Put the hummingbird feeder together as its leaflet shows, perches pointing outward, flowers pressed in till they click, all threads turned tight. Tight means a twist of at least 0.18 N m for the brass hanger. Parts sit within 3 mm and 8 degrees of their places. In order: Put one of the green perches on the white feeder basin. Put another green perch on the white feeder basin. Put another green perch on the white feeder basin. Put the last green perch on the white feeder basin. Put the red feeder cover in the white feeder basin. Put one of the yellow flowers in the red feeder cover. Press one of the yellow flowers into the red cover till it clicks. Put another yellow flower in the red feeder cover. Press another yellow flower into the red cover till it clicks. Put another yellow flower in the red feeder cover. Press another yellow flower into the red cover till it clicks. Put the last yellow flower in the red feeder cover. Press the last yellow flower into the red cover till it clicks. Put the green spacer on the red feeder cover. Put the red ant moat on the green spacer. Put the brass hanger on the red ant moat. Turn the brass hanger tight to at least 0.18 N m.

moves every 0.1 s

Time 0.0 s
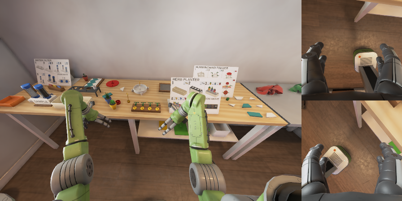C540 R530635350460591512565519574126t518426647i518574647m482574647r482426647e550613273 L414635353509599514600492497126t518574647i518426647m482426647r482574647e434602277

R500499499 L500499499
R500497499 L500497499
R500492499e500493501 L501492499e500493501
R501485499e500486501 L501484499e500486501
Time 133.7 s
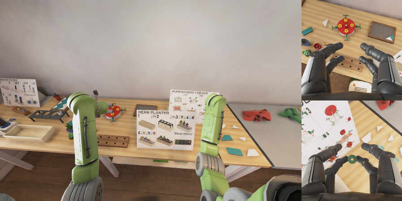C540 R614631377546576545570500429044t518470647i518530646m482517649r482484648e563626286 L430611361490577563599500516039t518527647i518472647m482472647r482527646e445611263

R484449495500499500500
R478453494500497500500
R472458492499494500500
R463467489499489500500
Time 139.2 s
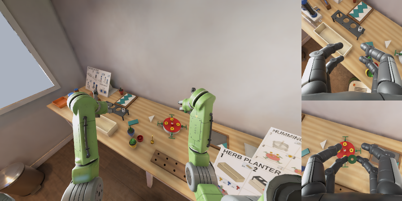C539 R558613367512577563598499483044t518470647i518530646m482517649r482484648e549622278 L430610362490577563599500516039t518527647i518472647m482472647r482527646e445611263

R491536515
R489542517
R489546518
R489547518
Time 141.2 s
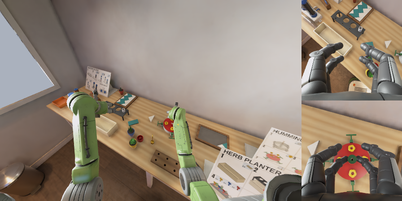C540 R549657388513577562598498481044t518470647i518530647m482517649r482484648e545637277 L430611361490577563599500516039t518527647i518472647m482472647r482527646e445611263

hold
hold
R500500499
hold
R500500499
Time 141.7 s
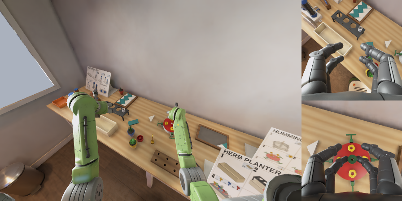C540 R549657388513577562598498481044t518470647i518530646m482517649r482484648e545637277 L430611362490577563599500516039t518527647i518472647m482472647r482527646e445611263

R500505498
R500511498
R500517499
R500521499500499500500
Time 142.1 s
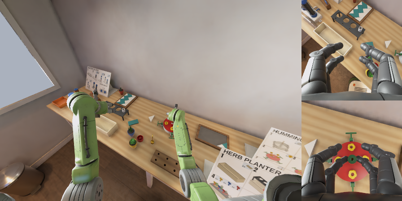C539 R549662388513577562598498481044t518470647i518530646m482517649r482484648e545638276 L430611362490577563599500516039t518527647i518472647m482472647r482527646e445611263

R500521498
R500518498500500499500
R500512499
R500507499
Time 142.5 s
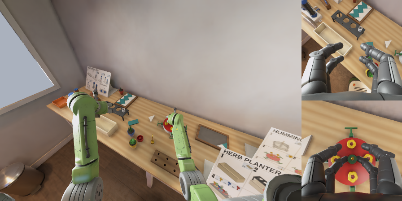C540 R549670388514577562598497482044t518470647i518530646m482517649r482484648e545640274 L430611362490577563599500516039t518527647i518472647m482472647r482527646e445611263

R500503499
hold
hold
Rm500510500r500491500
Rm500509500r500492499
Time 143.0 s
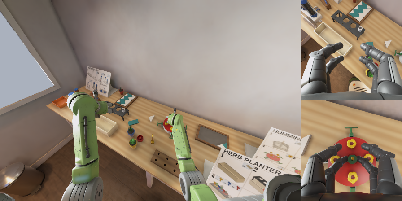C539 R549671388514577562598497482044t518470647i518530646m482518649r482484648e545640274 L430611362490577563599500516039t518527647i518472647m482472647r482527646e445611263

Rm500508499
Rm500509499r500491499
Rm500507499r500491500
Rm500505499r500493500
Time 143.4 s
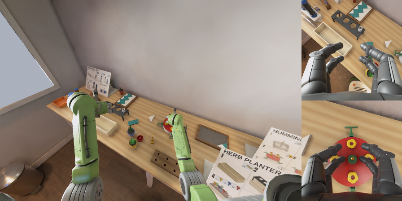C540 R549671388514577562598497482044t518470647i518530646m482529648r482473647e545640274 L430611362490577563599500516039t518527647i518472647m482472647r482527646e445611263

hold
Rr500498499
hold
hold
R501491499t500495500i500505500m500504500r500496500
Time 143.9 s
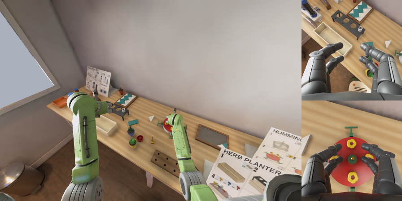C540 R549671388514577562598497482044t518470647i518530647m482531647r482469647e545640274 L430611362490577563599500516039t518527647i518472647m482472647r482527646e445611263

R501482499t500489500i500511500m500510500r500490500
R500476499t500488500i500512500m500512500r500489500
R500472498
R499468499
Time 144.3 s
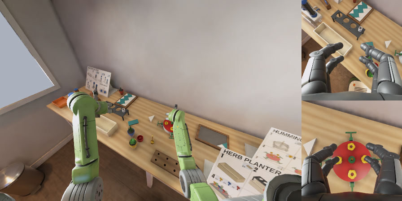C540 R549660388514577562598497482068t518458647i518542647m482542647r482458647e545638275 L430611362490577563599500516039t518527647i518472647m482472647r482527646e445611263

R495466500499501502500r500498500
R479472504495507508500t500499500
R461481508491514514500
R449489507489518516500
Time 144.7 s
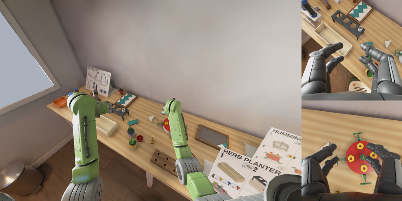C539 R537650390510584554594509468069t518457647i518542646m482543647r482457647e542631285 L430610362490577563599500516039t518527647i518472647m482472647r482527646e445611263

R445496502488520516500
R446502493487521515500
R448504486487521514500
R451506480488521512500
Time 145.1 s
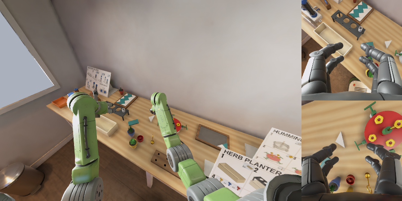C540 R514651387505594535576519437069t518457647i518542646m482543647r482457647e533622295 L430611361490577563599500516039t518527647i518472647m482472647r482527646e445611262

R454508475488522509500
R457510470488522507500
R460512467488522506500
R464516463488522504500
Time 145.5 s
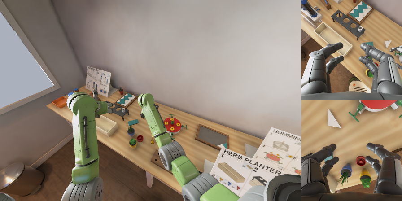C540 R495657374504599517548512413070t518457647i518542646m482543647r482457647e524619296 L430611361490577563599500516039t518527647i518472647m482472647r482527646e445611263

R469518461489521502500
R476521464491518501500
R482525470493514500500
R489529481495509500500
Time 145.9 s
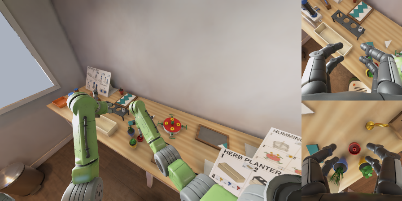C539 R484667360506600503525502403070t518457647i518542646m482543647r482457647e519621293 L430611361490577563599500516039t518527647i518472647m482472647r482527646e445611263

R496530491
R500526497499501501500
R501520499
R501510499
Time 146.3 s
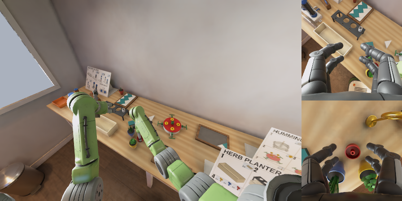C540 R484678358506600501523500403070t518457647i518542646m482543647r482457647e519625291 L430611361490577563599500516039t518527647i518472647m482472647r482527646e445611263

hold
hold
hold
hold
hold
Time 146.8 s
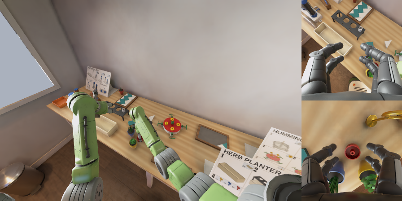C540 R484678358506600501523500403070t518457647i518542646m482543647r482457647e519625291 L430611361490577563599500516039t518527647i518472647m482472647r482527646e445611263

R502500500
hold
hold
hold
R501504498
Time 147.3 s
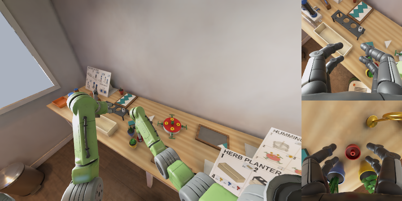C540 R484678359506600501523500403070t518457647i518542646m482543647r482457647e519625291 L430611361490577563599500516039t518527647i518472647m482472647r482527646e445611263

R502510497
R502515497
R502518498
R501516498
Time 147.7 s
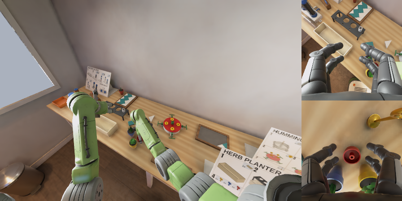C540 R484684358506600501523500403070t518457647i518542646m482543647r482457647e519627291 L430611361490577563599500516039t518527647i518472647m482472647r482527646e445611263

R501511499
R501505499
hold
hold
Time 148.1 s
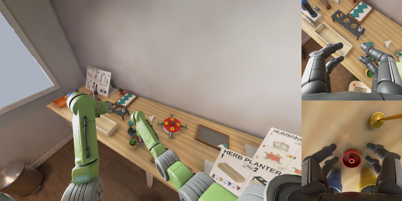C540 R484687358506600501523500403070t518457647i518542646m482543647r482457647e520628290 L430611361490577563599500516039t518527647i518472647m482472647r482527646e445611263

hold
Rm500487500r500512500
hold
Rm500487500r500512500
Rm500490499r500511500
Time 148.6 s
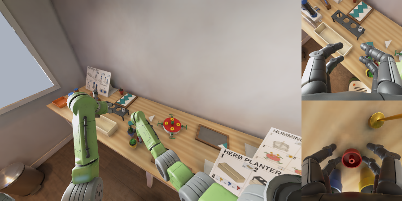C540 R484687358506600501523500403070t518457647i518542646m482532647r482467647e520628290 L430611361490577563599500516039t518527647i518472647m482472647r482527646e445611263

Rm500490499r500511500
Rm500487498r500511499
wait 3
R501492499
R501483499
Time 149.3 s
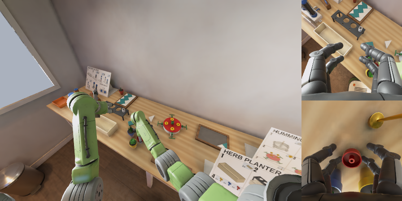C540 R484686358506600501523500403070t518457647i518542646m482531648r482469648e520628290 L430611361490577563599500516039t518527647i518472647m482472647r482527646e445611263

R501475499
R501472499
R503470500
R506470501
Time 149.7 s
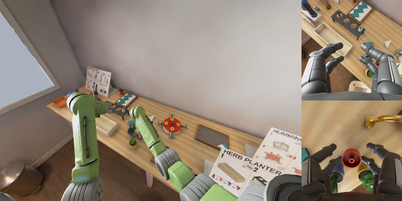C540 R485675358505600502523501403070t518457647i518542646m482530648r482469648e520625291 L430611361490577563599500516039t518527647i518472647m482472647r482527646e445611263

R509469502
R513468503
R519462506500499500500
R526458508499497499500
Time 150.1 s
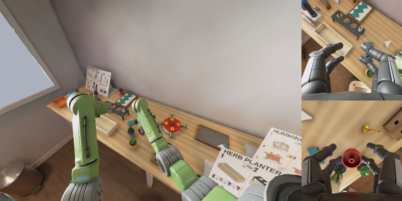C540 R490660360505600502524501403070t518457647i518542646m482530648r482469648e521620293 L430611361490577563599500516039t518527647i518472647m482472647r482527646e445611263

R535461511499491499500
R543470514499483500500
R550483516500474500500
R552494517500467500500
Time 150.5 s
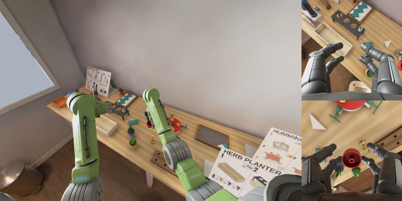C540 R507648366504600503547501412070t518457647i518542646m482530648r482469648e529611295 L430611361490577563599500516039t518527647i518472647m482472647r482527646e445611263

R553499517500464499500
R553499517500463499500
R553499517500464500500
R551501517500465500500
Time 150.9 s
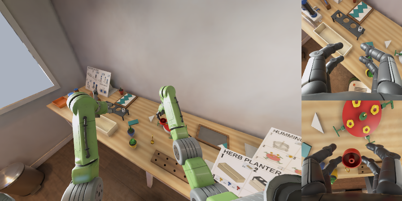C540 R530648373502600504586500448070t518457647i518542646m482530648r482469648e539608297 L430611361490577563599500516039t518527647i518472647m482472647r482527646e445611263

R546509515500470500500
R538517512500477500500
R526519508501486500500
R514516504501493500500
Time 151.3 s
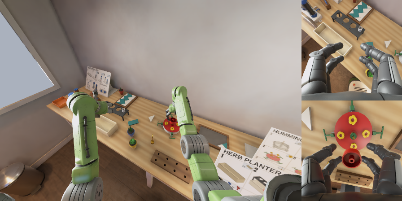C540 R546654379500600504598501482070t518457647i518542646m482530648r482469648e547608300 L430611361490577563599500516039t518527647i518472647m482472647r482527646e445611262

R505509500
R501502498501500499500
hold
hold
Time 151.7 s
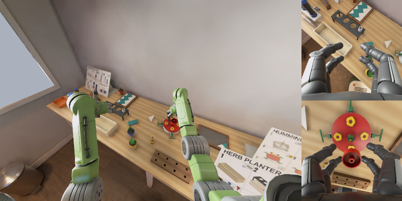C540 R548656379500600505599500483070t518457647i518542646m482530648r482469648e548609300 L430611361490577563599500516039t518527647i518472647m482472647r482527646e445611262

hold
hold
R499499500
hold
